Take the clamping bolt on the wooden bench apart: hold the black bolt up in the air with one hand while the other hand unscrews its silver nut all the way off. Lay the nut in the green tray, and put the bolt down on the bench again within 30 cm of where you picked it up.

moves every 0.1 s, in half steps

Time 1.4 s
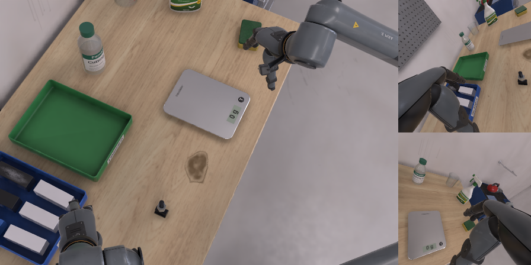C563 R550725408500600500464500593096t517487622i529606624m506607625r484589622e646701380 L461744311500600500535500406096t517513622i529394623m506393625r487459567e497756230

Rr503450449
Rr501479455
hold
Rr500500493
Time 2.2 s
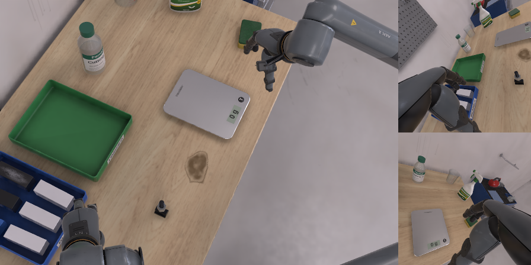C563 R550726406499600491471508595090t517493624i528599625m506601625r487540567e644701379 L463745312500600499527500404091t517507624i528401625m506400625r487459567e497757230

R480520471445544505500t500512500i499488500m500488500 L537534532500546500500t500488500i499512500m500512500
R480524464441548506500t500510500i499488500m500488500 L541536535500550500500t500490500i499512500m500512500
R482524464439550505500t500511500i499494500m500489500 L543536537500552500500t500494500i499506500m500506500
R482526462439550505500t500506500i500495500m500495500 L545536536502554499500t500494500i500505500m500505500
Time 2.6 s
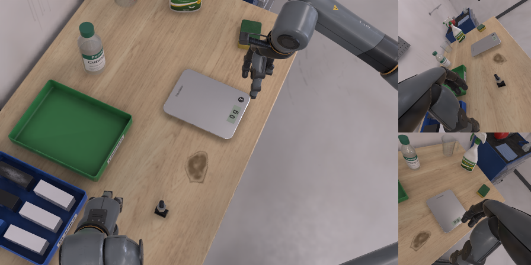C563 R545730398485587453503548588061t517507624i527585625m506585625r487540567e634706379 L471753320499600499491499400063t517494624i527415625m506414625r487459567e497759233

R482526462437550505500t500504500i500497500m500497500 L545538536501554497500i500502500m500503500
R483526461439550507500t500502500m500498500r500500499 L545538536499554498500i500502500m500502500
R485528459439550507500t500512499i500494500m500493499r500500497 L546538538500554500500t500488499i499507500m500507499r500500498
R484530457437550505500t500502500i500498500m500498500r500500499 L546536538500554500500t500497500i500502500m500502500r500501500
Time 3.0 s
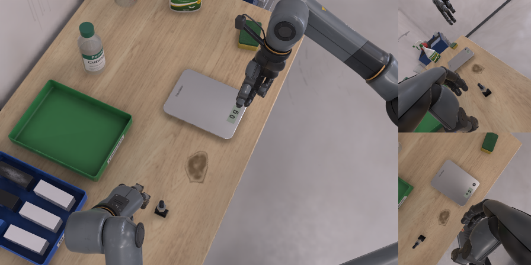C563 R540735388458557430527582551050t517514624i527581625m506581624r487540566e632718380 L481762328500600500452499412053t517488624i527419625m506418624r487459566e494759238

R484528457437550505500t500498500i500501500m500501500r500500501 L545536536500552500500t500502500i500499500m500499500
R484528455440550509500 L543536535502552499500r500500501
R483530453444550514500m500502500 L540534533502550499500t500503500i500498500
R487524460471538526500 L537530530500544500500
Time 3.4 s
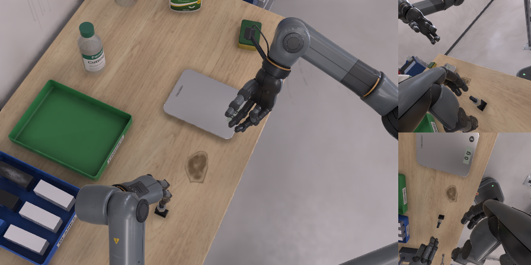C563 R535740379430522433531595499053t517512624i527582625m506581624r487540567e639736382 L490769336500600500422500437055t517489624i527418625m506417624r487460567e490758246

R493516471511526543500 L534528527500540500500
R496506482542514547500e564552496 L531524524500536500500
R501500491551504541500e551532496 L528520521502530499500e491494530
R501498496540500527500 L519514515502522499500
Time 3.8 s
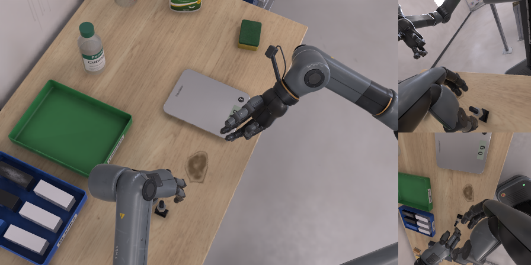C563 R534742375418510444505599511053t517512624i527582625m506582624r487540567e652748382 L496774341499600500409499459055t517489624i527418625m506417624r487460567e487757254

L506508506
hold
hold
L500502500t500499500i500501500
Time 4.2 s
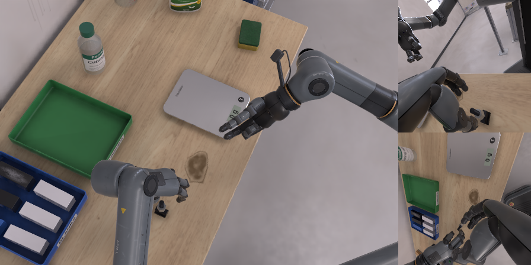C563 R534742375417510445497597523053t517512624i527582625m506582624r487540567e654749382 L498776342500600500406500465055t517489624i527418625m506417624r487460567e487757255

L494520500t500494500i500505500m500505500
L487540500
L487548500499500498500i500505500m500505500
L492550501t500496500i500505500m500505500
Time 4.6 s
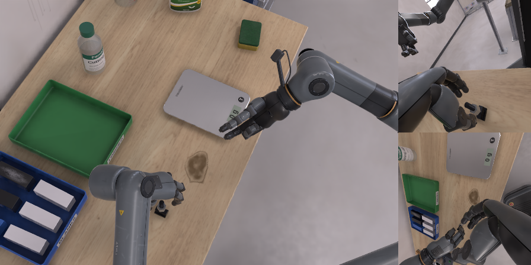C563 R534742375417510445497597523053t517512624i527582625m506582624r487540567e654749382 L496783342500600500406500465045t517484624i526423625m506422624r487460567e488759254

R500498500 L496544501t500496500i500505500m500505500
L500538500t500496500i500505500m500505500
L502530499t500496500i500505500m500505500
L502524499t500496500i500505500m500505500
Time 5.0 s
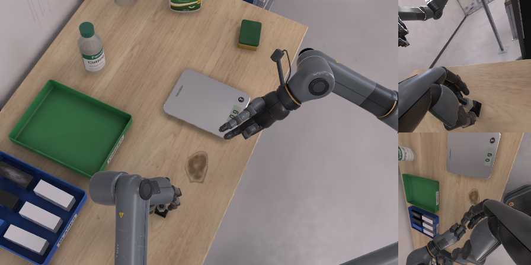C563 R534741375417510445497597523053t517512624i527582625m506582624r487540567e654749382 L495791342501600500406501465035t517480624i526429625m506428624r487460567e490762253

L500512500t500496500i500505500m500505500
Lt500496500i500505500m500505500
L500500500t500495500i500505500m500505500
Lt500495500i500505500m500499500
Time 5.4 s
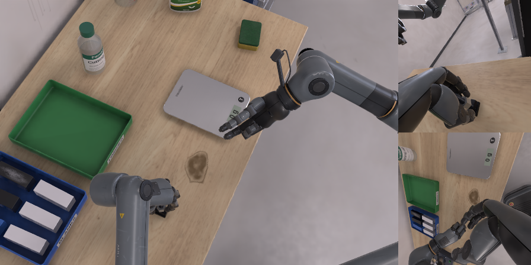C563 R534741375417510445497597523053t517512624i527582625m506582624r487540567e654749382 L495793342501600500406501465025t517475624i525434625m506433625r487460567e490763253

Lt500495500i500505500m500498500
Lt500495500i499505500
Lt500495500i500500499
Lt500495500i500498500
